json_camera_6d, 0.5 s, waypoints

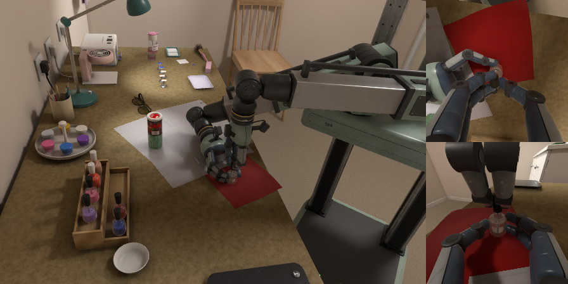R 54 96 959, 44 72 -54, -87 19 -45, 23, tips 0 -20 145, 12 21 146, -12 21 146. L 61 61 922, -9 80 59, 27 59 -76, 1, tips 0 9 144, 12 -9 146, -12 -9 146. Camera 656, 8 -81 -58
{"right": {"position": [0.054, 0.096, 0.959], "rotation": [0.219, -0.666, -0.713, -0.872, 0.195, -0.450], "gripper": 0.023, "thumb": [0.000, -0.020, 0.145], "index": [0.012, 0.021, 0.146], "middle": [-0.012, 0.021, 0.146]}, "left": {"position": [0.061, 0.061, 0.922], "rotation": [0.959, -0.090, 0.269, 0.269, 0.588, -0.763], "gripper": 0.001, "thumb": [0.000, 0.009, 0.144], "index": [0.012, -0.009, 0.146], "middle": [-0.012, -0.009, 0.146]}}

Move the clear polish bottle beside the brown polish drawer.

{"right": {"position": [0.054, 0.096, 0.960], "rotation": [0.218, -0.666, -0.713, -0.872, 0.195, -0.449], "gripper": 0.009, "thumb": [0.000, 0.007, 0.133], "index": [0.012, 0.000, 0.139], "middle": [-0.012, 0.002, 0.139]}, "left": {"position": [0.060, 0.063, 0.922], "rotation": [0.959, -0.089, 0.267, 0.267, 0.588, -0.764], "gripper": 0.000, "thumb": [0.000, -0.017, 0.128], "index": [0.012, 0.016, 0.133], "middle": [-0.012, 0.014, 0.134]}}
